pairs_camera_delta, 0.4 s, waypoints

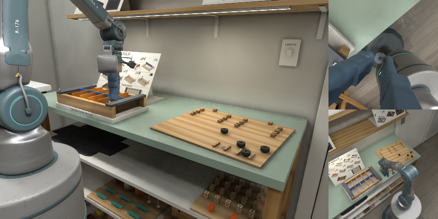R -195 -45 896, -1 100 7, 0 7 -100, 17. Base. Camera 359, 1 -95 -30

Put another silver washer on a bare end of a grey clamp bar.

position x=-36 y=-11 z=+51 rotation rx=+0.0 ry=+0.0 rz=+0.0 grip=-3 | base forward=+0 left=+0 turn_left=+0.0
